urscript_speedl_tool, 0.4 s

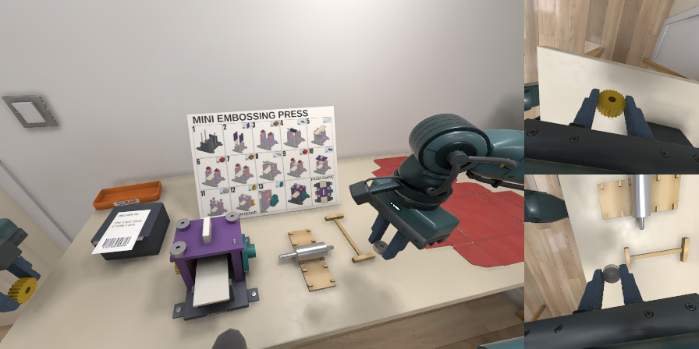R 225 314 220, -1 100 1, -28 -1 96, 24. L -422 355 159, 0 100 1, -19 -1 98, 37. Base. Head -8 35. Camera 1306, 0 57 82, 100 0 0

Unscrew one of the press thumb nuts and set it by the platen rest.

speedl(in_tool([-0.104, -0.026, 0.160, 0.01, -0.01, 1.89]), a=5) # right
rq_move(255) # right
speedl(in_tool([0.000, 0.000, 0.000, 0.00, 0.00, 0.00]), a=5) # left
rq_move(254) # left
set_base([0.000, 0.000, 0.000])
set_head([0.00, 0.00])
